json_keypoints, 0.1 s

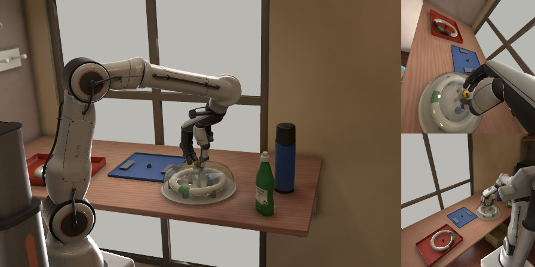R 507 -151 871, 1 0 -100, 46 89 0, 32, tips 21 40 176, 33 92 178, 9 93 178, -14 57 94, -30 55 85. Base. Camera -749 -806 1433, 85 43 -31, 44 -90 -3
{"arm": {"points": [506.1, -150.7, 990.8, 494.7, -174.1, 870.8, 518.7, -128.3, 870.8], "thumb": [21.3, 39.8, 176.5], "index": [33.4, 92.4, 177.6], "middle": [8.8, 93.1, 177.7], "ring": [-13.8, 56.9, 93.8], "little": [-29.8, 55.5, 84.5]}, "base": [0.0, 0.0, 0.000]}

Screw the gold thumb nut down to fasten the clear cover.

{"arm": {"points": [509.8, -152.2, 989.9, 503.5, -177.8, 870.0, 512.7, -126.6, 869.8], "thumb": [21.2, 40.2, 176.2], "index": [33.3, 92.7, 177.3], "ring": [-13.8, 56.6, 93.3], "little": [-29.5, 55.4, 84.4]}, "base": [-0.1, 0.0, 0.000]}
